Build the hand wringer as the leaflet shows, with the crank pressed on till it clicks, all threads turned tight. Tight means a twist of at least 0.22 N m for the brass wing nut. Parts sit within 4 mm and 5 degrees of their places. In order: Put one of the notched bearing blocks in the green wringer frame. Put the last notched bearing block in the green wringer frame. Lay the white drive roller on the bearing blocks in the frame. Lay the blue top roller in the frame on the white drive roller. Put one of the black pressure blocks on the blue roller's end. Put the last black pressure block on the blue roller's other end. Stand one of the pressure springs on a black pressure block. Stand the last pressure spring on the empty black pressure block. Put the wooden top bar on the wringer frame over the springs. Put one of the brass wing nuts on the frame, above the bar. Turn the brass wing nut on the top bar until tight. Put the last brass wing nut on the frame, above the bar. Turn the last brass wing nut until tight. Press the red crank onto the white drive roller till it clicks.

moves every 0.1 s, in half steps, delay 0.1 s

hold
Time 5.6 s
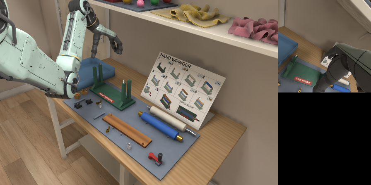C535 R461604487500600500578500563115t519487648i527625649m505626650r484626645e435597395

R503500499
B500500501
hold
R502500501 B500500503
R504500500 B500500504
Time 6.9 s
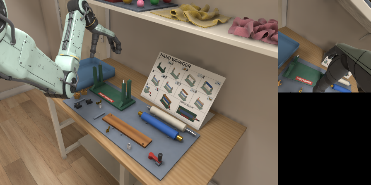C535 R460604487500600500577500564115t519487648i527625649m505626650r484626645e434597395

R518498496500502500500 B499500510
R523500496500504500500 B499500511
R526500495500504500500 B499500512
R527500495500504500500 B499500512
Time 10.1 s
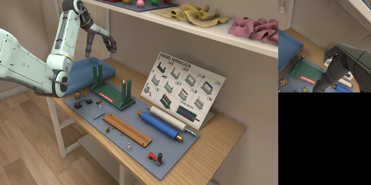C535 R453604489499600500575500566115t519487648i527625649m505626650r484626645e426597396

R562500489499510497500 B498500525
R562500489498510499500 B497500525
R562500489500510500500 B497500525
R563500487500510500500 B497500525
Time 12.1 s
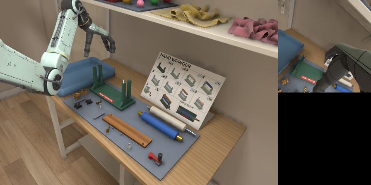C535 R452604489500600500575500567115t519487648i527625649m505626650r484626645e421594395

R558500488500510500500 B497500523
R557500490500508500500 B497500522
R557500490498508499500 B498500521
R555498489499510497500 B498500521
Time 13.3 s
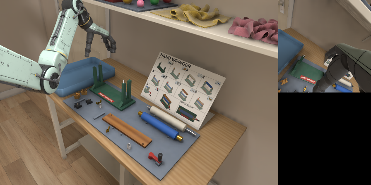C535 R453603489499600500575501566115t519487648i527625649m505626650r484626645e419592394

R544500491500506500500 B499500516
R544500491500506500500 B499500516
R541500492500506500500 B498500516
R539500493500506500500 B498500515
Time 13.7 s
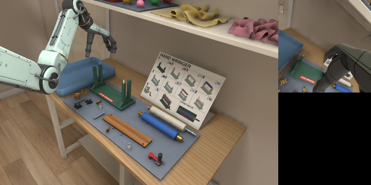C535 R453604489500600500575500566115t519487648i527625649m505626650r484626645e419591393

R540498491500506500500 B499500514
R540498491501506498500 B499500513
R536500494501506498500 B498500513
R533502493500506500500 B499500513
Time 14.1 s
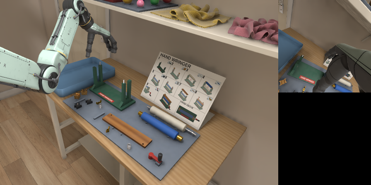C535 R454603488500600500575500566115t519487648i527625649m505626650r484626645e419591393

R533498493500506500500 B499500512
R530498494500506500500 B499500510
R530500494 B499500510
R528500493500504500500 B499500509
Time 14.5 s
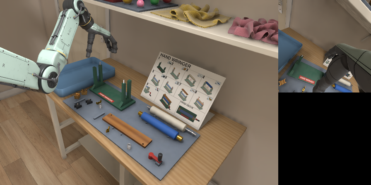C535 R454603488500600500576500565115t519487648i527625649m505626650r484626645e419590393

R526500495500504500500 B499500509
R523500496500504500500 B499500508
R520500497 B499500507
R521500495501504498500 B499500506
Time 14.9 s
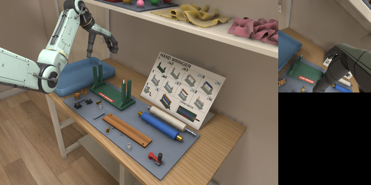C535 R455604488499600500576500565115t519487648i527625649m505626650r484626645e419590392

R519500494 B500500506
R516500497500502500500 B500500505
R513500499500502500500 B500500504
R514500497500502500500 B499500503
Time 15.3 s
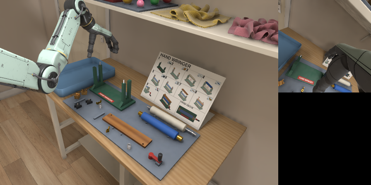C535 R456604488500600500576500565115t519487648i527625649m505626650r484626645e419589392

R510500495500502500500 B499500503
R508500497
R507500498
R526500495500504500500
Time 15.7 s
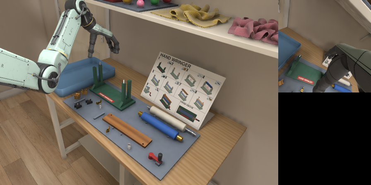C535 R457604487500600500576500564115t519487648i527625649m505626650r484626645e420589392

R529500492500506500500 B502500500
R517500489 B503500500
R505500491 B505500500
R502500490 B506500500
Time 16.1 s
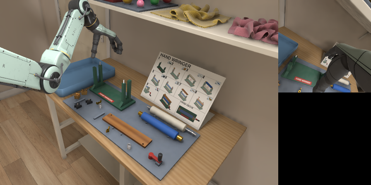C535 R461604486500600500578500562115t519487648i527625649m505626650r484626645e421589392

R503500486 B507500500
R506500483 B509500500
R507498481 B510500499
R508500479 B511500499
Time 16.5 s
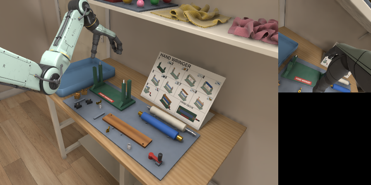C535 R461604486500600500578500563115t519487648i527625649m505626650r484626645e421591393

R508502478 B512500500
R510500474 B514500500
R508500473 B514500500
R508500473 B515500500
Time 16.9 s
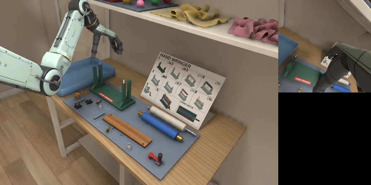C535 R461603486500600501578500562115t519487648i527625649m505626650r484626645e420594395

R511500472 B516500500
R511500470 B516500500
R511500470 B516500500
R509500469 B516500500
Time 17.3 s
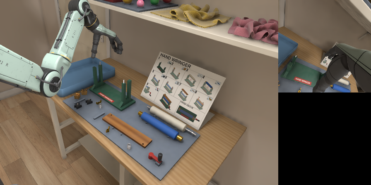C535 R461604486500600501578500562115t519487648i527625649m505626650r484626645e419597398

R510500467 B516500500
R512500468 B516500500
R511498470 B516500500
R511500472 B516500500
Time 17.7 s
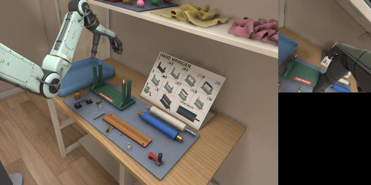C535 R461603486500600501578499562115t519487648i527625649m505626650r484626645e417600400

R510502474 B515500500
R509500476 B514500500
R507500475 B513500501
R507498475 B512500501
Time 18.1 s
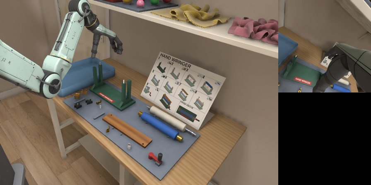C535 R461604487500600500578500562115t519487648i527625649m505626650r484626645e416602403

R508500479 B510500500
R507500481 B509500500
R506500483 B508500500
R505498487 B507500500
